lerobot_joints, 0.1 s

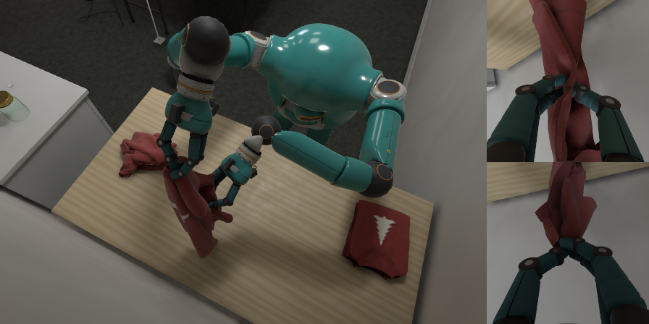R joints 150 47 -56 57 69 -104 -45, 662 -137 464, 65 -1 -76, 10 99 7, 0, tips 0 -2 142, 12 -4 141, -12 9 147. L joints 126 36 -62 96 -135 82 138, 640 -94 251, 81 -26 -53, 46 84 29, 0, tips 0 7 143, 12 -8 145, -12 -8 145. Torso joints 325. Base. Camera 813 75 950, -40 -19 -90, -44 90 1
{"right_j1.pos": 149.6, "right_j2.pos": 47.5, "right_j3.pos": -56.5, "right_j4.pos": 57.0, "right_j5.pos": 69.5, "right_j6.pos": -103.9, "right_j7.pos": -45.4, "right_grip.pos": 0, "right_thumb_x.pos": 0.0, "right_thumb_y.pos": -2.1, "right_thumb_z.pos": 142.1, "right_index_x.pos": 11.5, "right_index_y.pos": -4.1, "right_index_z.pos": 141.4, "right_middle_x.pos": -11.5, "right_middle_y.pos": 8.6, "right_middle_z.pos": 146.6, "left_j1.pos": 125.7, "left_j2.pos": 36.5, "left_j3.pos": -62.3, "left_j4.pos": 95.8, "left_j5.pos": -134.7, "left_j6.pos": 82.1, "left_j7.pos": 138.0, "left_grip.pos": 0, "left_thumb_x.pos": 0.0, "left_thumb_y.pos": 7.3, "left_thumb_z.pos": 143.4, "left_index_x.pos": 11.5, "left_index_y.pos": -8.0, "left_index_z.pos": 145.2, "left_middle_x.pos": -11.5, "left_middle_y.pos": -8.3, "left_middle_z.pos": 145.5, "t1.pos": 324.7, "forward.pos": 0.0, "left.pos": 0.0, "turn_left.pos": 0.0}

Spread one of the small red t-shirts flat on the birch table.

{"right_j1.pos": 148.5, "right_j2.pos": 48.8, "right_j3.pos": -56.7, "right_j4.pos": 59.9, "right_j5.pos": 69.7, "right_j6.pos": -102.6, "right_j7.pos": -51.9, "right_grip.pos": 0, "right_thumb_x.pos": 0.0, "right_thumb_y.pos": 16.2, "right_thumb_z.pos": 130.7, "right_index_x.pos": 11.5, "right_index_y.pos": -12.9, "right_index_z.pos": 136.4, "right_middle_x.pos": -11.5, "right_middle_y.pos": -13.2, "right_middle_z.pos": 135.1, "left_j1.pos": 126.9, "left_j2.pos": 38.8, "left_j3.pos": -62.2, "left_j4.pos": 96.0, "left_j5.pos": -131.6, "left_j6.pos": 82.4, "left_j7.pos": 132.0, "left_grip.pos": 0, "left_thumb_x.pos": 0.0, "left_thumb_y.pos": 1.4, "left_thumb_z.pos": 140.5, "left_index_x.pos": 11.5, "left_index_y.pos": -3.2, "left_index_z.pos": 143.2, "left_middle_x.pos": -11.5, "left_middle_y.pos": -3.0, "left_middle_z.pos": 143.0, "t1.pos": 328.3, "forward.pos": 0.2, "left.pos": -0.1, "turn_left.pos": 0.0}
